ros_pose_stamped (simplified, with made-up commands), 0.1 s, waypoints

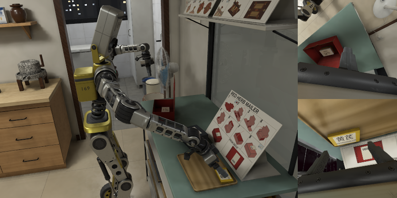R 494 -611 64, 61 -7 -79, 12 99 0, 101. L 384 314 237, 10 -17 -98, 76 65 -4, 0. Base. Camera 51 -1357 754, 17 90 -39, 98 -21 -6
right_pose: {position: {x: 0.4939, y: -0.6113, z: 0.0644}, orientation: {x: 0.058, y: 0.945, z: -0.020, w: 0.323}}
right_gripper: {position: 0.1008}
left_pose: {position: {x: 0.3840, y: 0.3138, z: 0.2367}, orientation: {x: 0.414, y: 0.905, z: -0.058, w: 0.080}}
left_gripper: {position: 0.0000}
base: {forward: 0.0000, left: 0.0000, turn_left: 0.000}

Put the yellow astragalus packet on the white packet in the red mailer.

right_pose: {position: {x: 0.5009, y: -0.6127, z: 0.0493}, orientation: {x: 0.059, y: 0.944, z: -0.020, w: 0.323}}
left_pose: {position: {x: 0.3846, y: 0.3136, z: 0.2367}, orientation: {x: 0.412, y: 0.906, z: -0.057, w: 0.083}}
base: {forward: -0.0002, left: 0.0001, turn_left: 0.001}
